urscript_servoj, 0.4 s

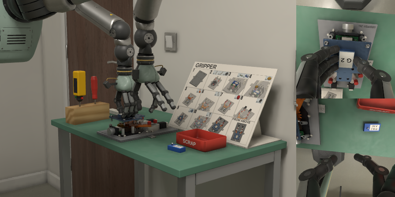R joints 113 49 -127 121 -66 3 -120, 440 -260 144, -1 0 -100, 15 -99 -1, 35, tips 0 -27 145, 23 102 129, 0 26 147, -23 102 129. L joints 99 -6 -120 82 -60 13 87, 494 -73 89, -1 0 -100, 5 100 0, 29, tips 0 25 145, 23 -21 147, 0 -22 146, -23 -22 147. Torso joints 779. Base. Camera -473 -1365 414, 63 76 -17, 77 -64 0
servoj([1.9670, 0.8563, -2.2227, 2.1190, -1.1445, 0.0486, -2.0996]) # right
rq_move(185) # right
set_thumb([0.000, -0.027, 0.145]) # right
set_index([0.023, 0.102, 0.129]) # right
set_middle([0.000, 0.026, 0.147]) # right
set_ring([-0.023, 0.102, 0.129]) # right
servoj([1.7232, -0.1089, -2.0993, 1.4364, -1.0467, 0.2236, 1.5157]) # left
rq_move(197) # left
set_thumb([0.000, 0.025, 0.145]) # left
set_index([0.023, -0.021, 0.147]) # left
set_middle([0.000, -0.022, 0.146]) # left
set_ring([-0.023, -0.022, 0.147]) # left
set_torso([0.779])
set_base([0.000, 0.000, 0.0000])

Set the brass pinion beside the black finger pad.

servoj([1.9627, 0.8477, -2.2195, 2.1167, -1.1428, 0.0485, -2.0928]) # right
set_index([0.023, 0.103, 0.129]) # right
set_middle([0.000, 0.025, 0.147]) # right
set_ring([-0.023, 0.103, 0.129]) # right
servoj([1.7327, -0.1009, -2.0951, 1.4403, -1.0516, 0.2302, 1.5105]) # left
rq_move(227) # left
set_thumb([0.000, 0.008, 0.139]) # left
set_index([0.023, -0.012, 0.143]) # left
set_middle([0.000, -0.013, 0.144]) # left
set_ring([-0.023, -0.013, 0.144]) # left
set_base([0.000, 0.000, -0.0001])
